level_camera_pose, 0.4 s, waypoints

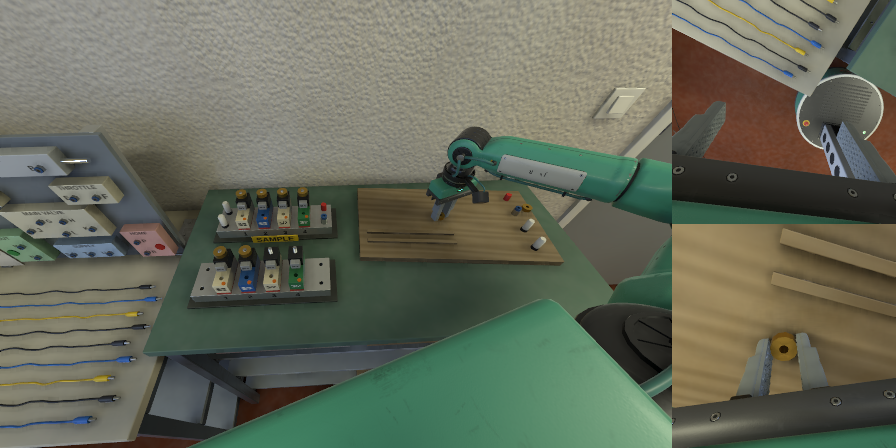R 290 522 494, 0 100 0, -92 0 -39, 24. L -533 267 78, 0 100 0, 94 0 34, 110. Base. Head -20 49. Camera 557, 0 75 66, 100 0 0
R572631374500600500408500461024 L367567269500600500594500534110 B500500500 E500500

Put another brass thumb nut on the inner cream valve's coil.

R569624372500600500409500459000
